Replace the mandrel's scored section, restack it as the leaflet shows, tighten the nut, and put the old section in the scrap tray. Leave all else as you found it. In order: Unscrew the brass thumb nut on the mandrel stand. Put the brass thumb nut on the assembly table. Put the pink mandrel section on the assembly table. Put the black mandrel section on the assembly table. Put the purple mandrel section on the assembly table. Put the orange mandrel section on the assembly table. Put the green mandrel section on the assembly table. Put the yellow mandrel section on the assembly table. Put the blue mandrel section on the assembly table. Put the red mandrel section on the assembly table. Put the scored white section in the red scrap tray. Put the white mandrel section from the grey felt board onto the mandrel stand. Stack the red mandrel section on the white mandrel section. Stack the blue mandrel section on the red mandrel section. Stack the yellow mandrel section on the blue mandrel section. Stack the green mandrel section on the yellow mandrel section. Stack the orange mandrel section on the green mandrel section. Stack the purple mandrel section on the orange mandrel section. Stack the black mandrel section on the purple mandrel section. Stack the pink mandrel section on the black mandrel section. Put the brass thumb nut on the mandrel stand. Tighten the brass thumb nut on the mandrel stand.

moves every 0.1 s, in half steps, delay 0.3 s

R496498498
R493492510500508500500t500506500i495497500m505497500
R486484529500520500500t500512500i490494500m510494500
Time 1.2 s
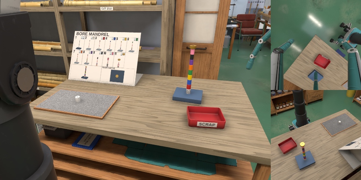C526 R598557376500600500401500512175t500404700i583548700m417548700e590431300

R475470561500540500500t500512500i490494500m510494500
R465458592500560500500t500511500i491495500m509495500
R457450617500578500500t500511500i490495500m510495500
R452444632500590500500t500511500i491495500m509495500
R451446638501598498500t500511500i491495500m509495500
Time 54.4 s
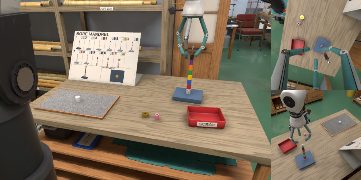C526 R554560451500600500546500589049t500469700i527515700m473515699e569495361

hold
hold
R513504524t500506500i494497500m505497500
R527510551t500512500i490494500m510494500
R531520564t500512500i489494500m510494500
R526526557t500512500i489493500m510494500
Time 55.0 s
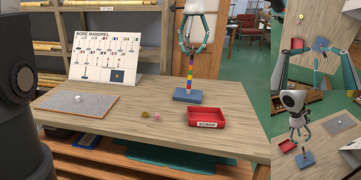C526 R556559452500600500546500589048t500470700i527515700m474515699e569494361

R516528532t500502499i497498499m502499499
R507522512t500508497i491495496m509495497
R501514503t500504500i499500500m504498500
Rt500502501i502501501m502499501
Rt500502499i495497499m503498499
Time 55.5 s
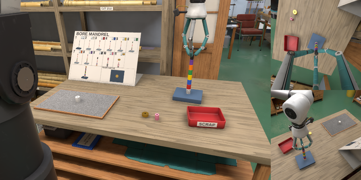C526 R561564463500600500546500589017t500485699i513507699m486508699e563494370

Rt500508496i487493495m511493495
Rt500506497i490495496m508495496
Rt500508497i490494496m509494496
R497496496t500509497i490493496m510494496
Rm511493496
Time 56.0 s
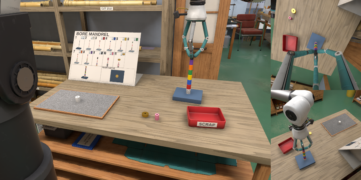C526 R561565463500600500546500589011t500488698i510506699m490506698e562494371

R497492496i489492495m511493495
R497482496t500509497
R496456498t500510497m512492495
R496428498i488492495
R496402498t500511496i488491495e514460509
R495390493
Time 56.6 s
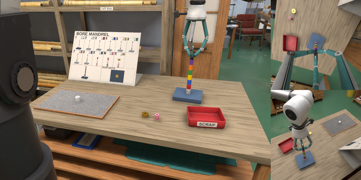C526 R561564463500600500546500589011t500488698i510506698m490506698e562494370

R485402475i487491494m513491494
R470426452
R455468423t500512496i487490494
R444506404
R440554395t500513495i485489493m515489493
